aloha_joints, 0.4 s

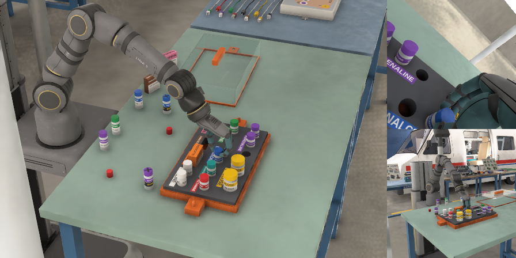R joints -18 23 -28 96 18 27 -7, 583 -35 65, 1 3 -100, 99 -17 1, 16, tips 13 22 104, 20 50 105, 4 51 105. Torso joints 465. Camera 1003 -1361 1120, -29 77 -58, 94 34 -1
[-0.316, 0.394, -0.485, 1.676, 0.316, 0.474, -0.128, 0.20, 0.013, 0.022, 0.104, 0.020, 0.050, 0.105, 0.004, 0.051, 0.105, 0.465]

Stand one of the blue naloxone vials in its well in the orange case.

[-0.316, 0.395, -0.484, 1.677, 0.318, 0.472, -0.130, 0.25, 0.013, 0.020, 0.104, 0.020, 0.053, 0.105, 0.004, 0.054, 0.105, 0.465]
